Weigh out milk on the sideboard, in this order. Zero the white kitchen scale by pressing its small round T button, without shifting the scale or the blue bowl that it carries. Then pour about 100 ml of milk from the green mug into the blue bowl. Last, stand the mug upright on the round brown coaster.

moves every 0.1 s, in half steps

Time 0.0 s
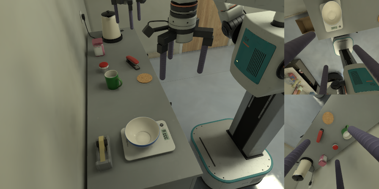C543 R483598488500600500521500402116e578532516 L526589368500600500479500598116e616539331

R503498500 L503498500500500500460
R501502499500498500500 L501502501500500500460
R497506495501494499500 L501506501500500500460
R491516486504486496500 L500516506499500501460
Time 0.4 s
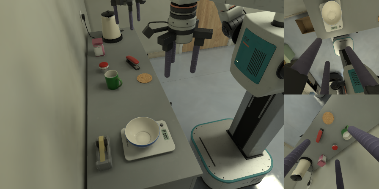C543 R482600487501600501525500403116e577533515 L526590369500600500479500598070e616539331

R483528480508478494500 L498526509499500501460
R479536476511472491500 L496538510499500501460
R476538473511468491500 L495548512499500501465
R476540473512466492500 L494554513499502504500e481518488
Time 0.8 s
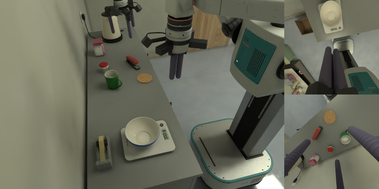C543 R477608481507599509545505411116e568538507 L524599371499600498479501598008e614541330

R477540477514466494500 L494560516499502504500e478522489
R477538477512466495500 L494562519497500503500e477520493
R478538480514466496500 L494562519497500503500e474516496
R478538483514466496500 L494562519497500503500e476516497
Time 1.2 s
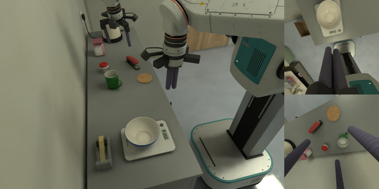C543 R471617476507597522567511427116e560544498 L522613375497600496479503598008e610544328

R476536484514466496500 L494562516497500506500e476518497
R477536487515466498500 L494564516497502506500
R479536487516466501500 L494562516499502504500
R478536489516466501500 L494562516497500503500
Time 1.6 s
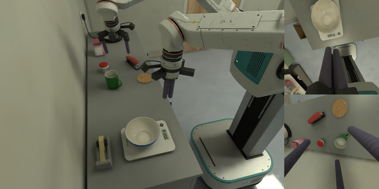C543 R465625473502594534584517449116e555549490 L520628378494600494480504598008e606547328

R478534491516466501500 L494562516496500504500e469520505
R478534491514466502500 L494564516496502504500e469524502
R480534493514466502500 L492564515497502506500e469522505
R478532494514466505500 L494564513497500506500e471520506
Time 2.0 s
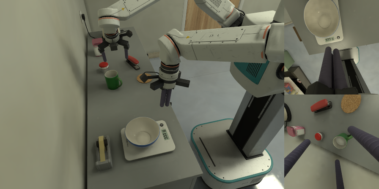C543 R460633471491589544594522474116e553553485 L518643382491599492480506598008e600551329

R480530495514466505500 L495562514497500506500e469520507
R481530497513466506500 L496562513497502506500e468520509
R480530498513466506500 L495564512496502504500e468522512
R480530501515466508500 L496566510496502504500e467524513
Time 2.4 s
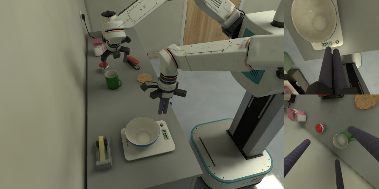C543 R456640471478585549596526499116e553553483 L517655384488599489481508598008e594555331

R480530501513466509500 L496564510495500506500e468522515
R483528501510466509500 L496560507496500507500
R485528502510466509500 L497558506496502507500
R483526504510468509500 L499550504497502506500
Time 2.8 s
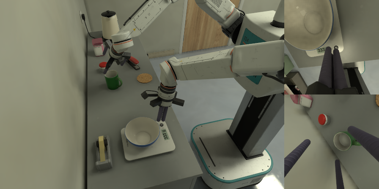C543 R451647471458577548590531529116e554552484 L516671386484598486482511598008e588558335

R486522504509470511500 L500540503496502504500e478520510
R490516502508476509500 L501528501
R496510502503484505500 L501516501
R499504501500492503500 L500508500500500503500
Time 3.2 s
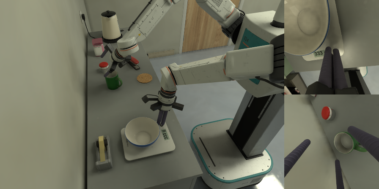C543 R448651471447572544583534544116e555551485 L515677386482597485482512598008e585561336

hold
L503498500
hold
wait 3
R504496501501500501500 L501496501
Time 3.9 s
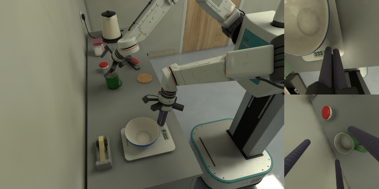C543 R448651471446572543583535545116e555551485 L515677386481597485482512598008e585561336

hold
L504496501
hold
hold
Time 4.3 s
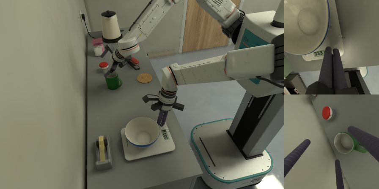C543 R449651471446572544582535545116e555551485 L516677386481597485482512598008e585561336

R501498501
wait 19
L500500500
L500504500
L501508499
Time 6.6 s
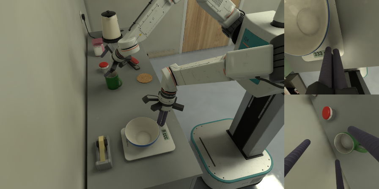C543 R448651471446572544582535545116e555551485 L515678386481597485482512598008e585561336

L503508500
L501508501
L501510501
L501508499
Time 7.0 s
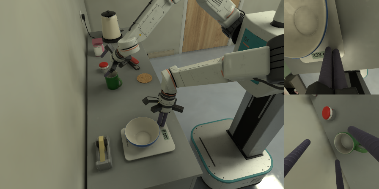C543 R448651471446572544582535545116e555551485 L515680386481597485482512598008e584562337

L501506499
L503506500
L501508501
L501510501
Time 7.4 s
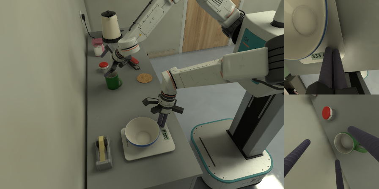C543 R449651471446572544582535545116e555551485 L515681386481597485482512598008e583562337

L501498501
hold
hold
hold
hold
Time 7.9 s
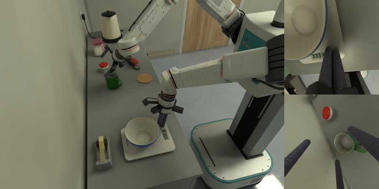C543 R449651471446572544582535545116e555551485 L515681386481597485482512598008e583562337

hold
R500506503 L505476497
R497516503 L511450488
R495528506 L525430469e546472466
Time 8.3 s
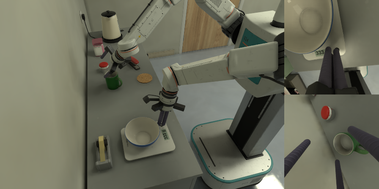C543 R448654472446572544582535545116e554552485 L517674384481597485482512598008e586559336

R492540506 L541424448e564474450
R491556508 L551430433e576478439
R488564511 L557442425e581486436
R488560511 L559450422e586496437
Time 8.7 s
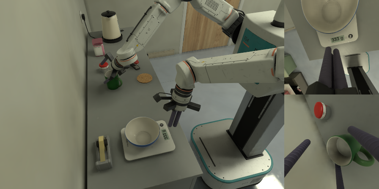C543 R445665474446572544583535545116e549559484 L526661371480597486482511598008e604554322

R491550510 L562458419e588506437
R495534509 L565462416e593514438
R499518504 L566466414e596524441
R501508501 L566470414497498497500e597534445
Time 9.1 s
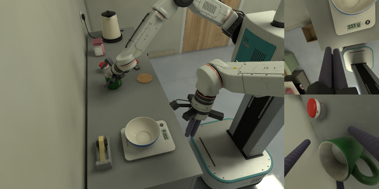C543 R443673475446572544582535545116e545564483 L541652351480597486482511598008e627557307

R501502501 L564472413e596544449
L560476417e592552454
L558480426e583558461
L552484436e567572464
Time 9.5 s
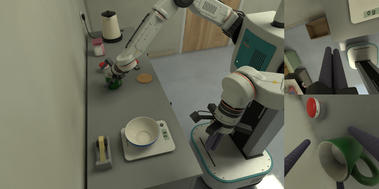C543 R443674475446572544582535545116e545565483 L552648335480597486482511598008e649570296

L542486447e548586465
L528490463e526564477
L512496484e505520494
Le496494502
